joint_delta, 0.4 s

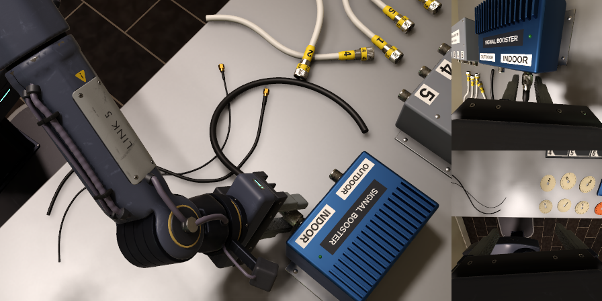R joints -40 6 -20 97 -17 85 23, 375 -177 303, 0 0 -100, 0 -100 0, 110. L joints -29 68 -21 67 -51 57 39, 643 147 43, 33 58 -74, -8 -77 -64, 30. Torso joints 527. Camera 753 -34 780, -29 26 -92, 81 58 -9

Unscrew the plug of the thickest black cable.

L446611430440445601536470
